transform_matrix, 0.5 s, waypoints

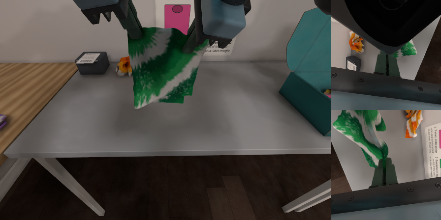R 557 -49 260, 55 26 -79, 82 0 57, 3. L 534 53 295, 56 -18 -81, -82 0 -57, 2. Base. Head 0 42. Camera 242 0 364, 74 0 -67, 0 -100 0
right matrix: -0.150 0.819 0.554 0.557 0.966 0.002 0.258 -0.049 0.210 0.574 -0.791 0.260; gripper: 0.003
left matrix: -0.108 -0.821 0.561 0.534 -0.983 0.004 -0.183 0.053 0.148 -0.572 -0.807 0.295; gripper: 0.002
base: 0.000 0.000 0.000
head: -0.002 0.732

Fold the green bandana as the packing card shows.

right matrix: -0.137 0.819 0.557 0.557 0.968 -0.009 0.252 -0.049 0.211 0.573 -0.792 0.260; gripper: 0.004
left matrix: -0.108 -0.821 0.561 0.534 -0.983 0.004 -0.183 0.053 0.148 -0.571 -0.807 0.295; gripper: 0.006
base: -0.033 -0.058 -0.001
